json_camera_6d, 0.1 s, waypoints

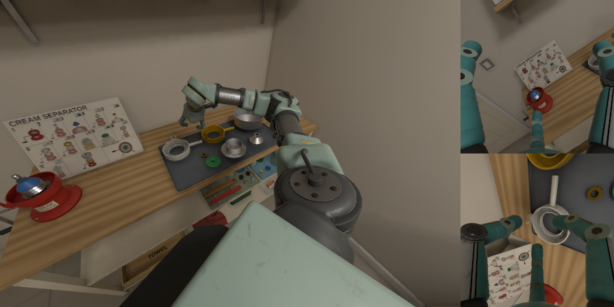R -176 -146 718, -29 23 93, -7 96 -26, 46, tips 0 -31 146, 27 15 146, -27 15 146. L -443 50 92, -26 -62 74, 96 -21 16, 142, tips 0 82 147, 71 -41 147, -71 -41 147. Base. Head -52 45. Camera 619, 0 -70 -71
{"right": {"position": [-0.176, -0.146, 0.718], "rotation": [0.955, 0.140, 0.261, -0.071, 0.964, -0.258], "gripper": 0.046, "thumb": [0.000, -0.031, 0.146], "index": [0.027, 0.015, 0.146], "middle": [-0.027, 0.015, 0.146]}, "left": {"position": [-0.443, 0.050, 0.092], "rotation": [-0.054, -0.758, -0.650, 0.964, -0.210, 0.165], "gripper": 0.142, "thumb": [0.000, 0.082, 0.147], "index": [0.071, -0.041, 0.147], "middle": [-0.071, -0.041, 0.147]}, "base": [0.000, 0.000, 0.000], "head": [-0.906, 0.787]}

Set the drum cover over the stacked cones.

{"right": {"position": [-0.177, -0.146, 0.718], "rotation": [0.955, 0.132, 0.265, -0.061, 0.963, -0.261], "gripper": 0.046, "thumb": [0.000, -0.031, 0.146], "index": [0.027, 0.016, 0.146], "middle": [-0.027, 0.016, 0.146]}, "left": {"position": [-0.444, 0.051, 0.092], "rotation": [-0.055, -0.757, -0.651, 0.964, -0.211, 0.163], "gripper": 0.142, "thumb": [0.000, 0.082, 0.147], "index": [0.071, -0.041, 0.147], "middle": [-0.071, -0.041, 0.147]}, "base": [-0.019, -0.024, 0.000], "head": [-0.905, 0.787]}
